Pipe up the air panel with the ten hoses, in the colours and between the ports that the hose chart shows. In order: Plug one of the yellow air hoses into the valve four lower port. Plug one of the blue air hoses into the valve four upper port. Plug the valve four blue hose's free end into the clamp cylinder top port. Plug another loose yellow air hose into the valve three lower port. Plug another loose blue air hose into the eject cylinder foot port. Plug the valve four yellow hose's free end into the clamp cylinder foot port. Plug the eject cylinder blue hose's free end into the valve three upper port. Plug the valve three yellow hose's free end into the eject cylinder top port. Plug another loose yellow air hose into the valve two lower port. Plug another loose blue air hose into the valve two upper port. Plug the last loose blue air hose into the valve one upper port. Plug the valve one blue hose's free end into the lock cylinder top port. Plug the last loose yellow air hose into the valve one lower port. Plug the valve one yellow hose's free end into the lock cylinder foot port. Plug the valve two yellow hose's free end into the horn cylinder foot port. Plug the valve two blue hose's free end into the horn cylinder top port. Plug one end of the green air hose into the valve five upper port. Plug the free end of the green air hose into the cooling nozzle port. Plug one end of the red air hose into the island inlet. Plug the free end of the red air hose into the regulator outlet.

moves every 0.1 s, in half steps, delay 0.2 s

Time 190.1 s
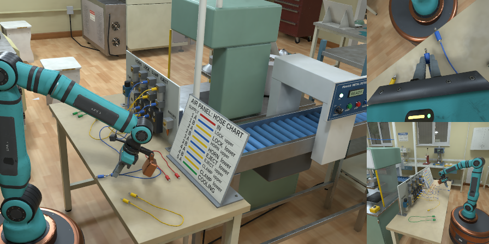C526 R436730600453588494486500599012

R529352537499458502500
R527354543500448500500
R524356548500438500500
R523358552500432500500
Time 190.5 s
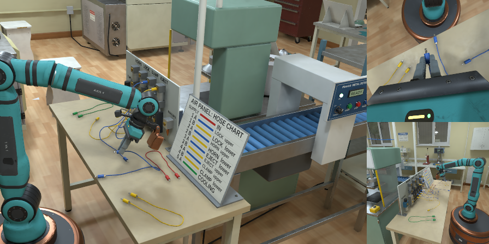C526 R441704606455588483464500593012

R517362557499428502500
R511368563498424501500
R496384572498416501500
R481400582498408499500
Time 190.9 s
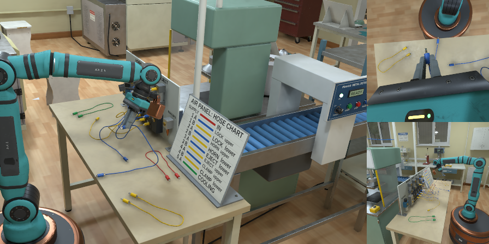C526 R445681616466588466429500570012

R469416589500404500500
R461426593500402500500
R456440596500402500500
R451452599500400500500
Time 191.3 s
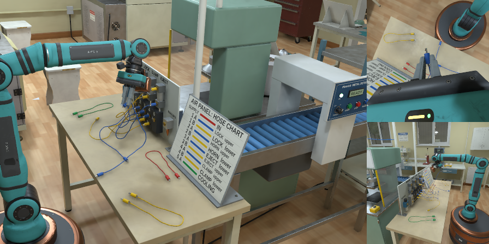C526 R441665630490587452402501521012

R447466601500400500500
R442478602500398500500
R437488605499398502500
R435496606501398502500
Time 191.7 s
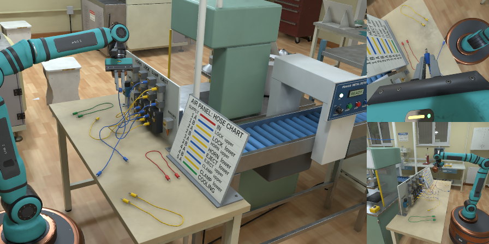C526 R433658648519587454408500462012

R430508609501400502500
R425520610502402501500
R423532611502404501500
R421542611502406501500
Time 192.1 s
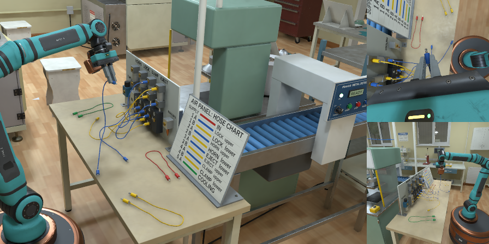C526 R421658667541587473446499416012

R423554611501412502500
R425568612501418502500
R429584613501428502500
R433594612502436501500
